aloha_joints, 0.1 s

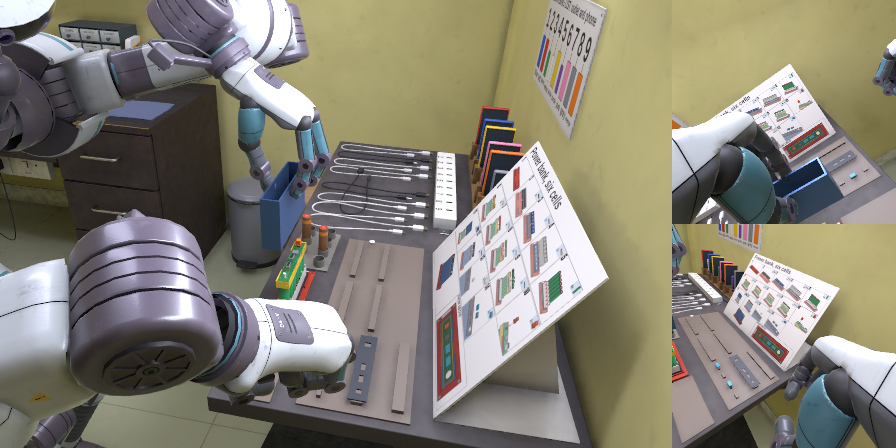R joints 120 69 -68 95 108 -70 0, 753 -354 171, -17 26 -95, 85 53 0, 11, tips 24 36 133, 26 80 136, 9 54 93. L joints 140 24 -76 114 69 -101 85, 673 -74 263, 5 0 -100, -100 -1 -5, 21, tips 20 -36 153, 30 -77 155, 6 -79 154. Torso joints 275. Base. Camera 855 -712 578, -14 86 -50, 98 18 4
[2.439, 0.426, -1.332, 1.987, 1.201, -1.769, 1.480, 0.18, 0.020, -0.036, 0.153, 0.030, -0.077, 0.155, 0.006, -0.079, 0.154, 2.098, 1.198, -1.193, 1.662, 1.891, -1.226, -0.003, 0.09, 0.024, 0.036, 0.133, 0.026, 0.080, 0.136, 0.009, 0.054, 0.093, 0.275, 0.000, 0.000, 0.000]

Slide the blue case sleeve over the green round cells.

[2.458, 0.505, -1.306, 2.020, 1.241, -1.777, 1.442, 0.06, 0.024, -0.066, 0.143, 0.029, -0.058, 0.148, 0.006, -0.071, 0.151, 2.104, 1.197, -1.191, 1.662, 1.891, -1.231, -0.001, 0.09, 0.024, 0.035, 0.133, 0.026, 0.080, 0.136, 0.009, 0.054, 0.093, 0.273, 0.000, 0.000, 0.000]
